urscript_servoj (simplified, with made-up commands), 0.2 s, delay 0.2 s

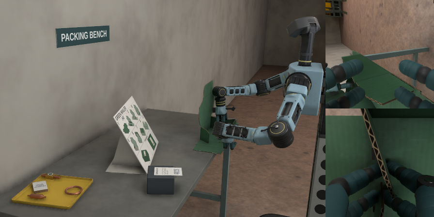R joints 55 30 -64 82 65 -98 -45, 480 -153 806, -15 0 -99, -1 100 0, 0, tips 19 1 127, 19 15 134, -19 7 125, -19 -7 125. L joints 7 54 -25 102 115 -75 -86, 359 151 846, -17 -88 -45, 4 46 -89, 36, tips 19 28 114, 19 -25 114, -19 -25 114, -19 26 114. Torso joints 674. Base. Camera 64 2002 1493, 34 -90 -26, -93 -36 2
right: servoj([0.9587, 0.5212, -1.1236, 1.4335, 1.1424, -1.7048, -0.7910])
right: rq_move(255)
right: set_thumb([0.019, 0.001, 0.127])
right: set_index([0.019, 0.015, 0.134])
right: set_middle([-0.019, 0.007, 0.125])
right: set_ring([-0.019, -0.007, 0.125])
left: servoj([0.1186, 0.9357, -0.4409, 1.7851, 1.9997, -1.3048, -1.5001])
left: rq_move(172)
left: set_thumb([0.019, 0.028, 0.114])
left: set_index([0.019, -0.025, 0.114])
left: set_middle([-0.019, -0.025, 0.114])
left: set_ring([-0.019, 0.026, 0.114])
set_torso([0.674])
set_base([0.000, 0.000, 0.0000])

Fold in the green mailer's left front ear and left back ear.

right: servoj([0.9504, 0.5084, -1.1358, 1.4098, 1.1291, -1.6872, -0.7930])
right: set_thumb([0.021, 0.011, 0.123])
right: set_index([0.019, 0.000, 0.129])
right: set_middle([-0.019, -0.005, 0.119])
right: set_ring([-0.019, 0.005, 0.119])
left: servoj([0.3327, 0.7541, -0.5514, 1.6327, 1.8869, -1.3597, -1.4741])
left: rq_move(163)
left: set_thumb([0.019, 0.029, 0.113])
left: set_index([0.019, -0.029, 0.113])
left: set_middle([-0.019, -0.029, 0.113])
left: set_ring([-0.019, 0.028, 0.113])
